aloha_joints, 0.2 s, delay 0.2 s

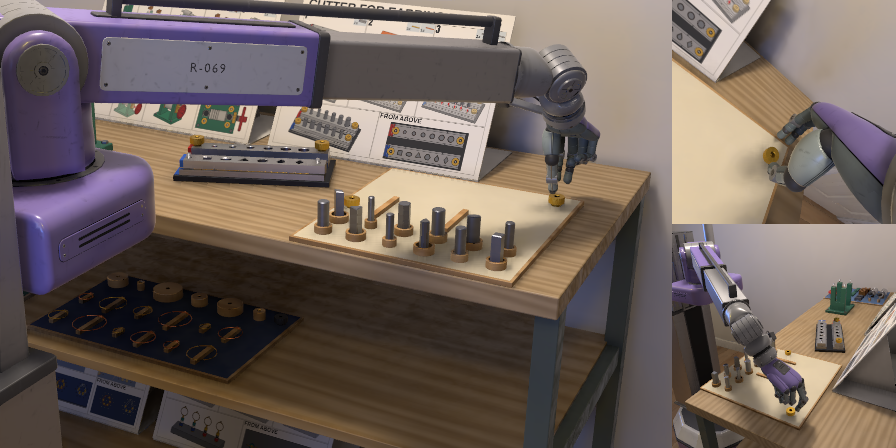R joints 36 83 284 26 -54 -46, 780 -426 52, 1 0 -100, 100 0 1, 38, tips 15 21 122, 24 74 123, 6 75 123, -8 31 78, -18 32 70. Torso joints 702. Base. Camera -864 -854 626, 83 42 -37, 45 -89 1
[0.621, 1.440, 0.284, 0.452, -0.935, -0.798, 0.41, 0.015, 0.021, 0.122, 0.024, 0.074, 0.123, 0.006, 0.075, 0.123, -0.008, 0.031, 0.078, -0.018, 0.032, 0.070, 0.702, 0.000, 0.000, 0.000]

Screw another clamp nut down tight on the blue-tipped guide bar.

[0.620, 1.414, 0.288, 0.451, -0.917, -0.806, 0.41, 0.015, 0.021, 0.122, 0.024, 0.074, 0.123, 0.006, 0.075, 0.123, -0.008, 0.031, 0.077, -0.017, 0.032, 0.070, 0.702, 0.000, 0.000, 0.000]
